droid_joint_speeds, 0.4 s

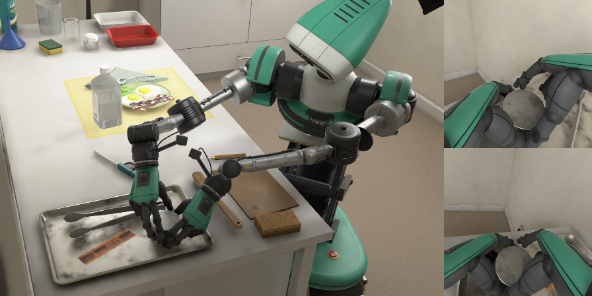R joints 90 35 -35 60 69 -75 6, 756 -256 60, -7 35 -93, 99 17 0, 96, tips 15 -9 124, 24 102 125, 6 102 125, -10 40 66, -22 39 59. L joints 108 -19 -94 35 50 -41 110, 753 -251 28, 24 -67 -70, -94 -35 1, 67, tips 15 -6 126, 23 -88 126, 6 -88 125, -9 -41 57, -22 -41 52. Torso joints 69. Camera 1673 189 933, -80 -27 -54, -36 93 7

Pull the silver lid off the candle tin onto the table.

[0.02, -0.02, 0.00, -0.05, 0.01, 0.00, -0.05, 0.05, 0.000, 0.013, 0.000, 0.000, 0.000, 0.000, 0.000, -0.010, 0.000, 0.000, 0.000, 0.000, 0.000, 0.000, 0.000, 0.00, 0.00, 0.00, 0.00, 0.00, 0.00, 0.00, 0.46, 0.000, 0.000, 0.000, 0.000, 0.000, 0.000, 0.000, 0.000, 0.000, -0.001, -0.006, -0.004, 0.000, 0.000, 0.000, 0.000]
